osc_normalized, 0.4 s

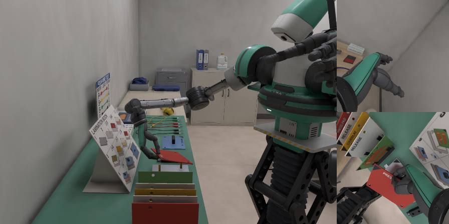R 422 -274 160, -75 48 -45, 58 16 -80, 0, tips 22 66 109, 21 77 127, 5 73 126, -12 73 122, -28 80 109. L 507 375 585, 93 -21 -29, -25 -97 -8, 96, tips 15 12 123, 21 -106 124, 4 -106 125, -13 -107 122, -28 -104 102. Base. Camera 912 710 623, -45 -85 -26, -89 46 2

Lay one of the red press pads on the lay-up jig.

[-0.046, -0.172, -0.260, -0.104, 0.331, -0.246, 1.00, 0.000, 0.000, 0.000, 0.000, 0.000, 0.000, 0.000, 0.000, 0.000, 0.000, 0.000, 0.000, 0.000, 0.000, 0.000, 0.000, 0.000, 0.000, 0.000, 0.000, 0.000, -1.00, 0.000, 0.000, 0.000, 0.000, 0.000, 0.000, 0.000, 0.000, 0.000, 0.000, 0.000, 0.000, 0.000, 0.000, 0.000, 0.000, 0.000, 0.000]
